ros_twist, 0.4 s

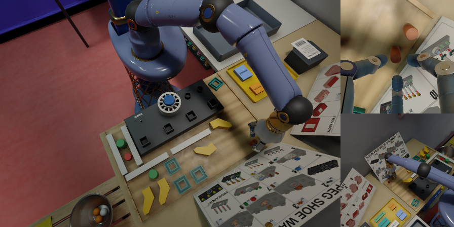R 673 173 76, 7 2 -100, 100 1 7, 34, tips 0 -25 146, 21 12 146, -22 13 146. Base. Camera 670 -166 726, -37 14 -92, 48 87 -6

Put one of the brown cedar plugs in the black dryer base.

twist: {linear: {x: 0.000, y: 0.001, z: -0.057}, angular: {x: 0.00, y: 0.00, z: 0.00}}
gripper: {position: 0.034}
thumb: {thumb_x: 0.000, thumb_y: 0.000, thumb_z: 0.000}
index: {index_x: 0.000, index_y: 0.000, index_z: 0.000}
middle: {middle_x: 0.000, middle_y: 0.000, middle_z: 0.000}
cmd_vel: {linear: {x: 0.000, y: 0.000}, angular: {z: 0.000}}
